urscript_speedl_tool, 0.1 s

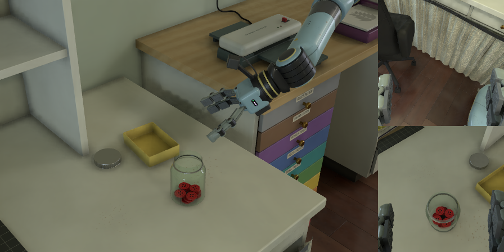R 50 640 950, -80 61 -2, -3 0 100, 104. L 529 674 238, -79 51 34, 33 -13 94, 104. Camera 862, 1 56 83, 100 -1 0

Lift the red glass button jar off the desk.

speedl(in_tool([-0.069, -0.001, 0.053, 0.00, 0.00, 0.00]), a=5) # right
rq_move(0) # right
speedl(in_tool([-0.072, -0.012, 0.045, 0.00, 0.00, 0.00]), a=5) # left
rq_move(0) # left
